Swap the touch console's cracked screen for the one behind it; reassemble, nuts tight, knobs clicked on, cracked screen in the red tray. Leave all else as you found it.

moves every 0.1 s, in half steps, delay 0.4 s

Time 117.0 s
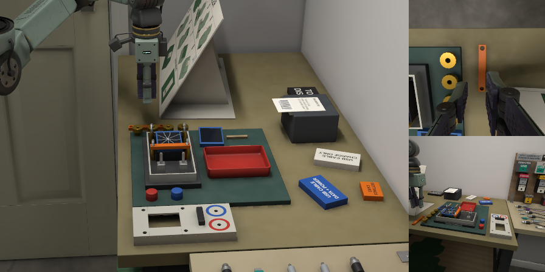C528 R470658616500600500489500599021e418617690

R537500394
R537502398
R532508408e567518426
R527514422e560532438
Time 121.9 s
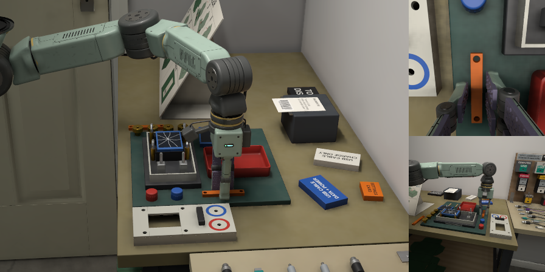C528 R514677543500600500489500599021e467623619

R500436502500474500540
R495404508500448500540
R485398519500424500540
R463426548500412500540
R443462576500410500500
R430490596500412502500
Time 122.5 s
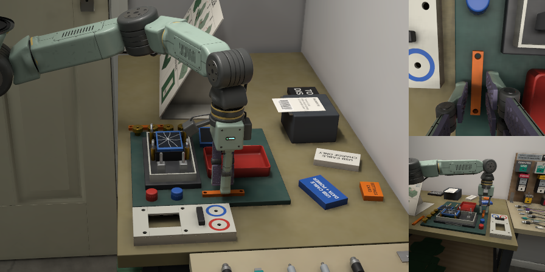C528 R514669543500600500477500597024e466618618

R426498597500416502500e460486618
R426502597500420502500e459502614
R428504598500420502500e457512607
R432508590500422502500e452506595
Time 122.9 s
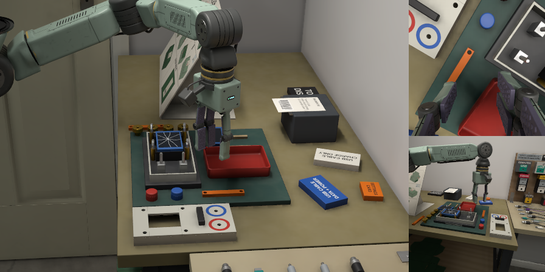C528 R507656551501600500431500573052e462610628

R441514578500428502500
R465516546502454502500
R487516519
R498510502
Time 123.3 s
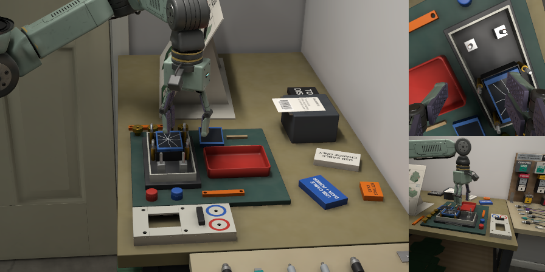C528 R493656571501600500403501523067e453608651

hold
hold
hold
R500522498
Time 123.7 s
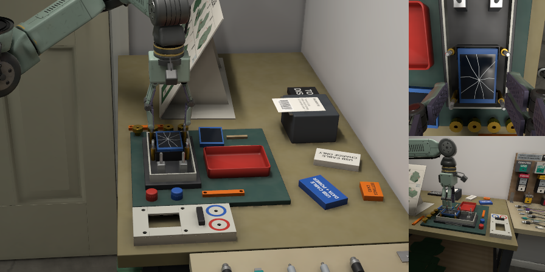C528 R485658582501600500401501488067e446608662

R500540498
R500550500
R500540500500500500484
R498526500
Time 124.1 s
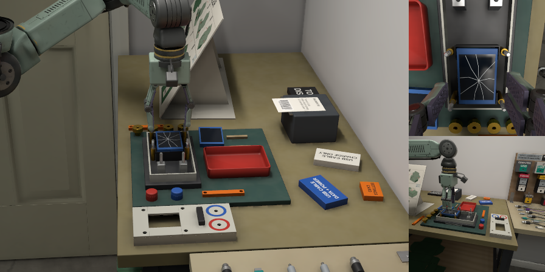C528 R485659582500600500401500489067e446608662

hold
hold
hold
hold
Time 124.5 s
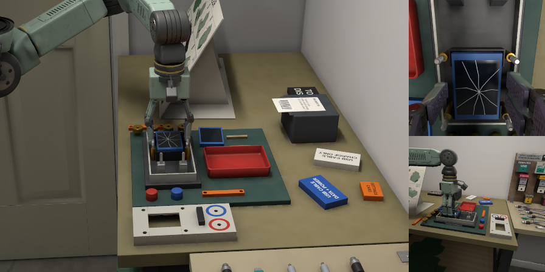C528 R485668581500600500401500489066e447611663

hold
R500480500500500500494
R500462500
R500446500
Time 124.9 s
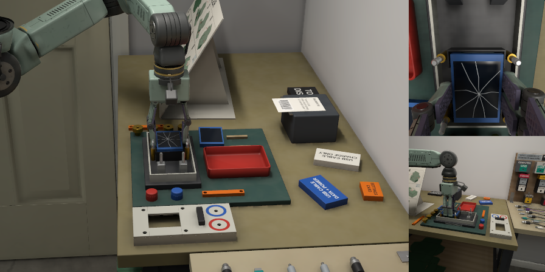C528 R484669581500600500401500489056e447612663

R506444498500506500500
R531452492500536500500
R561464484500570500500
R584482477500586500500
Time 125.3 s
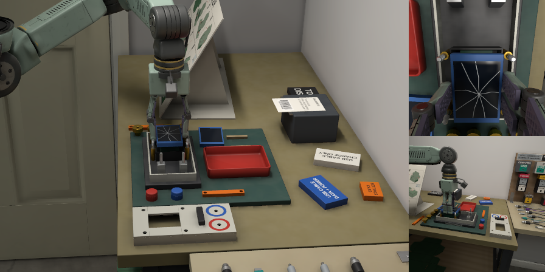C528 R484664581500600500401500489055e447610663

R598494474500590500500
R602502473500590498500
R602504473500590498500
R592516476500592498500
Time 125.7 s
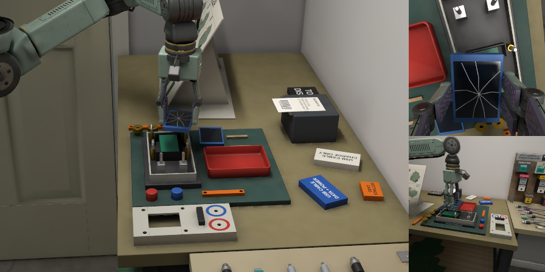C528 R493654579500600500402500521055e449610659

R578534479498594498500
R551556487498588496500
R522566493500574496500
R506554498500548498500
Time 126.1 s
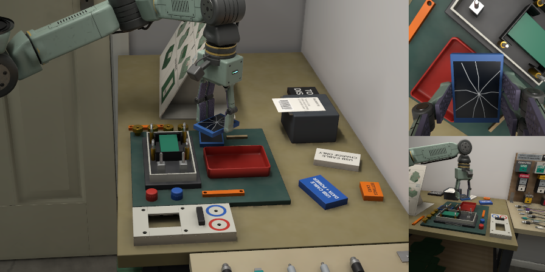C528 R513654574499600500434499575055e459616645

R502528500
hold
R500502500
hold
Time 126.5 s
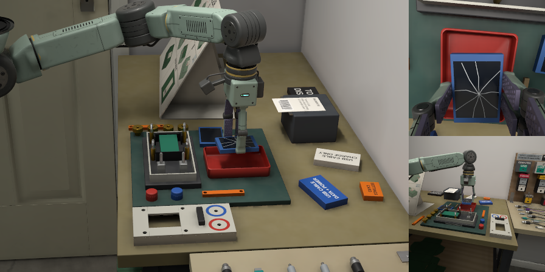C528 R522666572500600500485500599055e464624638

hold
R500516500
R500532498
R500540498
R500532500
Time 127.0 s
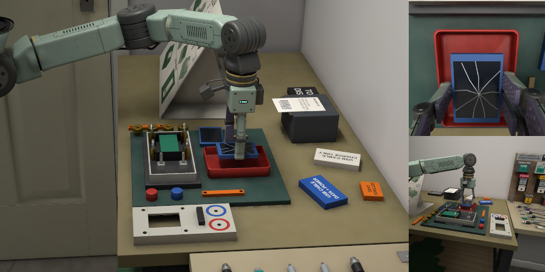C528 R522668572500600500489500599055e464626639

R500518500
R500510500500500500510
R498504500500502500506
hold
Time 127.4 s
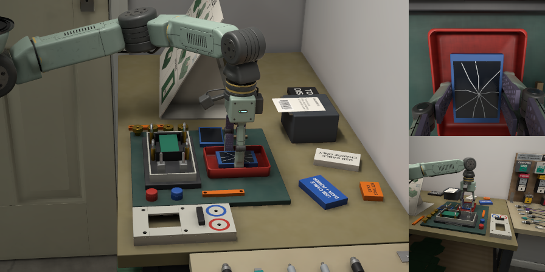C528 R522674571500600500489500599055e465628639

R500500500500502500500
hold
hold
hold
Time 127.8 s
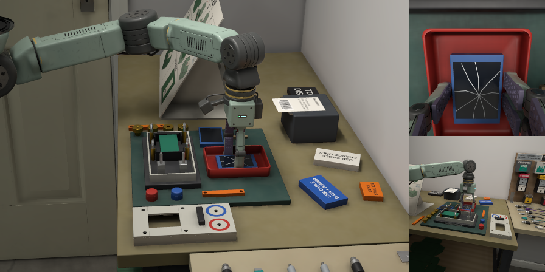C528 R522676571500600500489500599062e465629640

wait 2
R500470500
R498444504500494500504
R490432525500458500500
R480448557500418500500
R470470584500396500500
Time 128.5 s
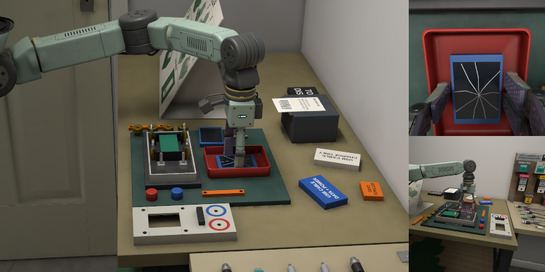C528 R522676571500600500490500599061e465630640

R461490602500392500500
R459500608500392500500
R459504608500390502500
R466516592500394502500
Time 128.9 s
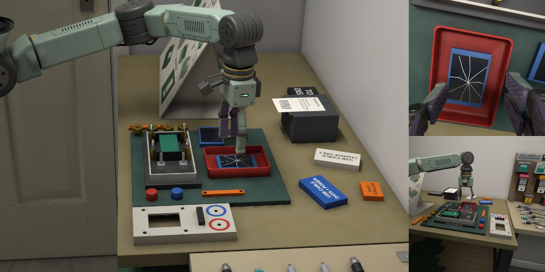C528 R520665577500600500463500593065e462623643

R473530574500402502500
R485528541500438502500
R495518514500476502500
hold
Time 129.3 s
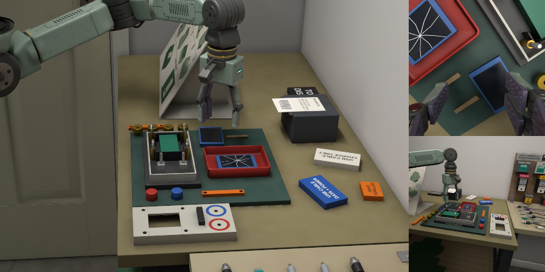C528 R512663598501600500409501541065e451620663

hold
hold
R500516500
R498534500
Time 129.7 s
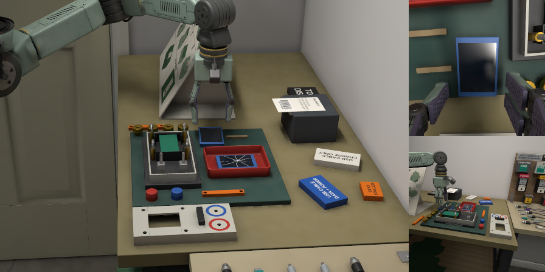C528 R508668607500600499400500496066e445620671

R498540500
R500532500500500500486
R500520500
R500510500
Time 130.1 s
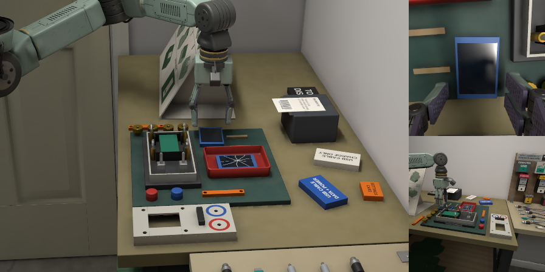C528 R508671608500600500400500496065e445621671

hold
hold
R500498502
R500494506500500500494
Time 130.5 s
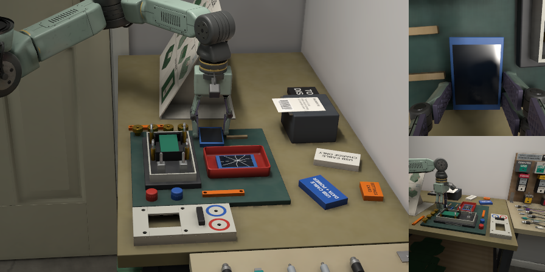C528 R508676608500600500400500496056e445624672

R499494516
R498496524
R499502520
R501506510500500500510
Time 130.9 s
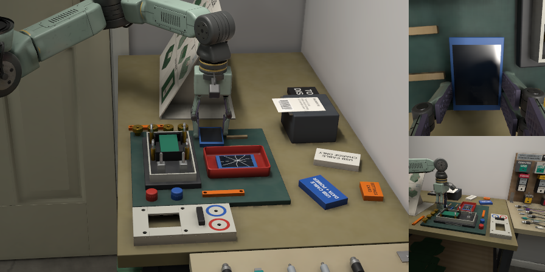C528 R508676608500600500400500496056e445624672

R502506502500502500508
hold
hold
hold
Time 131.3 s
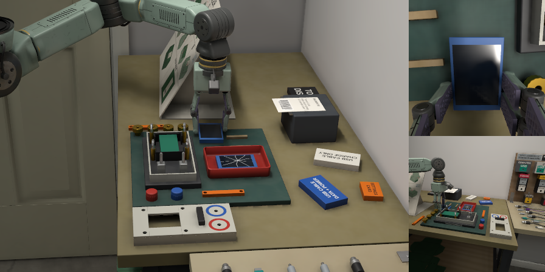C528 R508676612500600500400500496056e443624674

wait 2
R499500486
R500500474500500500488
R500500474
R501500488
hold
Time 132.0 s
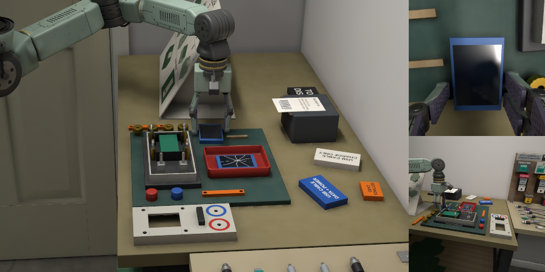C528 R508676612500600500400500496064e443624674

R500500500
R500500500500498500493
R500500500500498500504
R500500500500500500500
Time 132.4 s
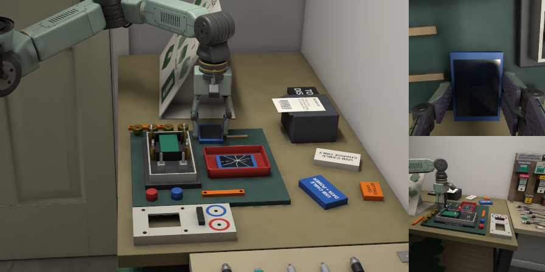C528 R508676608500600500400500496056e445624672

R500496500
R500476500
R500448498
R496416496500498500500
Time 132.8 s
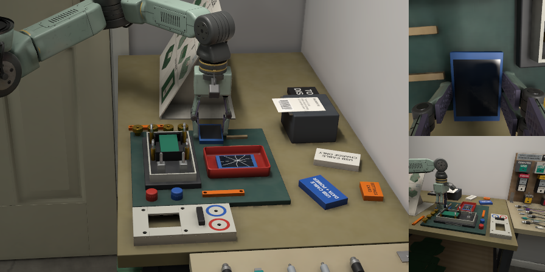C528 R508676608500600500400500496055e445624672

R489402487500496500500
R466420462500496500500
R440450432500494500500
R425482415502494500500
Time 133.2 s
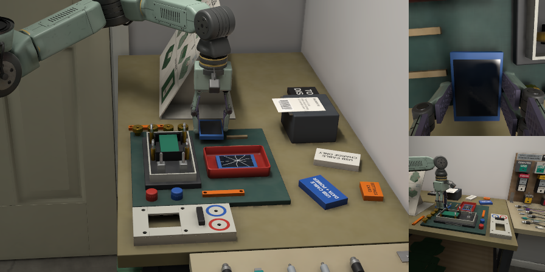C528 R508670607500600500400500496055e444619671

R420496411
R425508419500496502500
R436516430498496502500
R463518457
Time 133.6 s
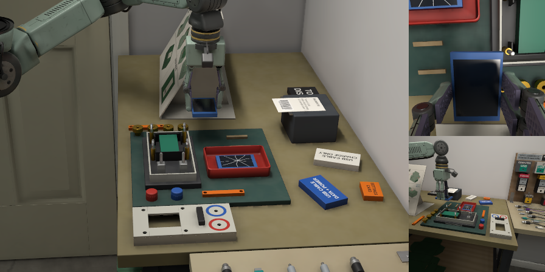C528 R501656600500600500400500493055e444613668

R485516483
hold
hold
hold
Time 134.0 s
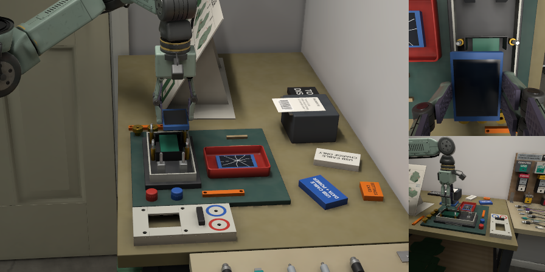C528 R486657583500600500401500490055e446609663

R502518504500498500500
R502536504
R502542504
R500534500
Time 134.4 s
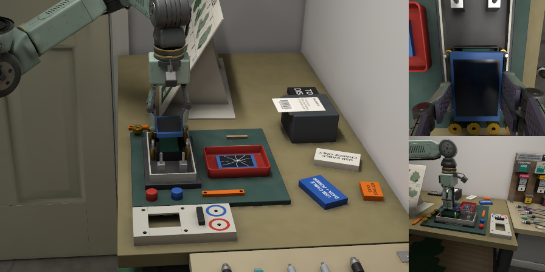C528 R484659581500600500401500489055e446609663

R500526500
R500518500
R500510500
hold
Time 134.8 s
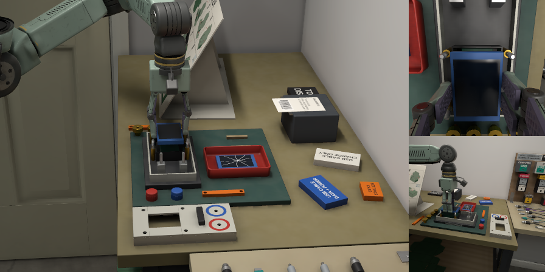C528 R485664582500600500401500489055e447612664

hold
R500500500500500500510
R500500500500500500506
hold
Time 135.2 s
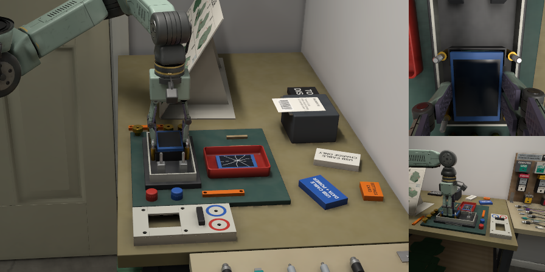C528 R485668582500600500401500489055e447614664

hold
R500496500
R500470500
R504442494500492500461
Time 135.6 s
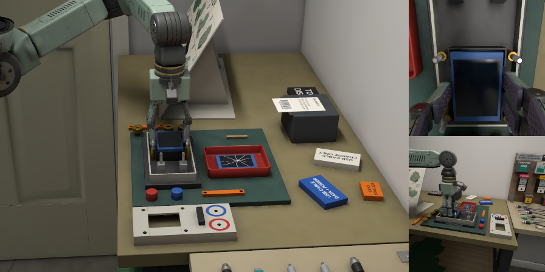C528 R485668582500600500401500489062e447614664

R524436467500460500500e517474459
R546452437502428500500e543488427
R566476412502412500500e552490403
R572492402500412500500
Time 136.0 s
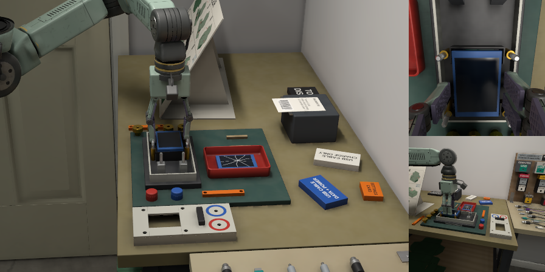C528 R485665582500600500401500488061e447613664

R575498401500414498500e541494388
R573502400500414498500e544516385
R573514400500410498500e538522382
R566528412500408498500
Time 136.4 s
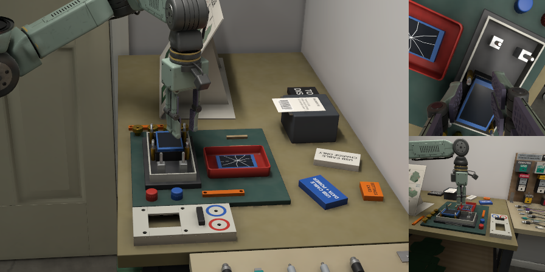C528 R495656569499600500418499443030e453609651

R546556441500412496500
R524578469500422496500
R509566493500452498500
R502532498
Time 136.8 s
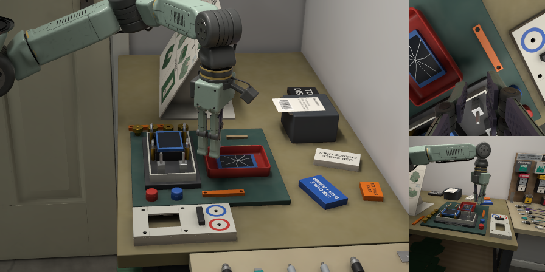C528 R509657548499600500467500406023e462610627

R500510500
hold
hold
hold
